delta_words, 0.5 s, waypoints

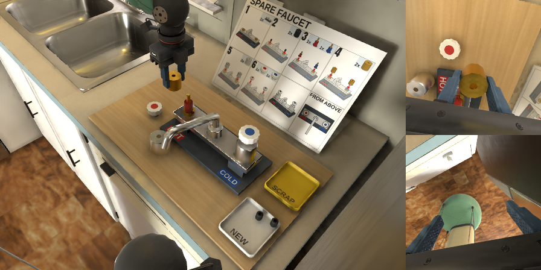R -51 594 113, 0 100 0, 53 0 -85, 110. L -65 538 673, 0 100 0, 75 0 66, 42. Base. Camera 1575, 2 75 66, 100 -3 0

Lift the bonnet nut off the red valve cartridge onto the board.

R right 1 L left 11 down 73 away 20 cw 60 close 11 B500500500
